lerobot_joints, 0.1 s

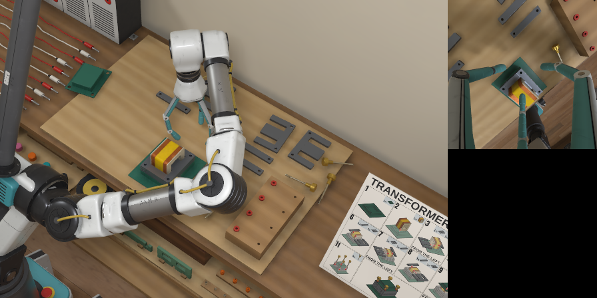R joints 159 52 -107 98 -67 113 24, 541 -271 951, -3 -16 -99, -94 -32 8, 82, tips 0 -45 199, 43 25 199, -41 24 199. Torso joints 82. Base. Camera -334 -905 2343, 51 31 -80, 59 -80 6
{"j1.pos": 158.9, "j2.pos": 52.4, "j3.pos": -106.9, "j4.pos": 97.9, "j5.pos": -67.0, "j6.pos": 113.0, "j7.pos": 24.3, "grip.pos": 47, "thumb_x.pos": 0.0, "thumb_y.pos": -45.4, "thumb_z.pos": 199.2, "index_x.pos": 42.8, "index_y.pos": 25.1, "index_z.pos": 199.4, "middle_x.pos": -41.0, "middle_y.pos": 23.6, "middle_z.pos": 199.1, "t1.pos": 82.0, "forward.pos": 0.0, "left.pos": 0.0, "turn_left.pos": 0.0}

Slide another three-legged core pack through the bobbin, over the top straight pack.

{"j1.pos": 155.1, "j2.pos": 44.4, "j3.pos": -108.4, "j4.pos": 86.2, "j5.pos": -66.1, "j6.pos": 109.4, "j7.pos": 32.1, "grip.pos": 36, "thumb_x.pos": 0.0, "thumb_y.pos": -37.4, "thumb_z.pos": 199.2, "index_x.pos": 32.8, "index_y.pos": 19.1, "index_z.pos": 199.4, "middle_x.pos": -31.5, "middle_y.pos": 18.2, "middle_z.pos": 199.1, "t1.pos": 82.8, "forward.pos": 0.0, "left.pos": -0.1, "turn_left.pos": 0.0}
